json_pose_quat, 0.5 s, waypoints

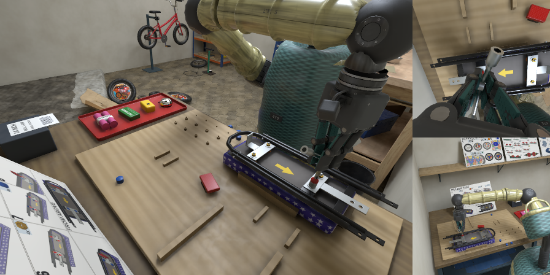R 573 332 152, -1 0 -100, -36 -93 0, 11. Camera 978 428 415, -55 -62 -56, -77 64 5
{"arm": {"position": [0.573, 0.332, 0.152], "rotation": [0.000, -0.983, 0.185, 0.004], "gripper": 0.011}}

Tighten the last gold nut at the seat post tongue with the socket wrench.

{"arm": {"position": [0.573, 0.331, 0.152], "rotation": [-0.002, -0.739, 0.674, 0.001], "gripper": 0.009}}
